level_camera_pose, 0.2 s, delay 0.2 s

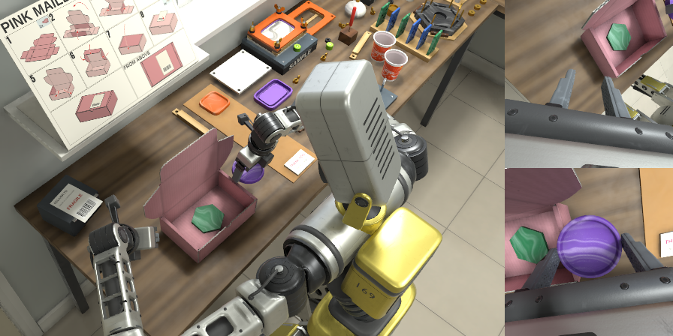R 83 1193 886, -17 98 13, 66 1 75, 91. L -164 1123 612, 22 84 50, 97 -26 1, 40. Base. Camera 1303, 6 80 59, 100 -8 0
R521798471483598513566501575091 L459781403522584550597474501040 B500500500

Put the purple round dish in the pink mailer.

R499800450483598513566502575088
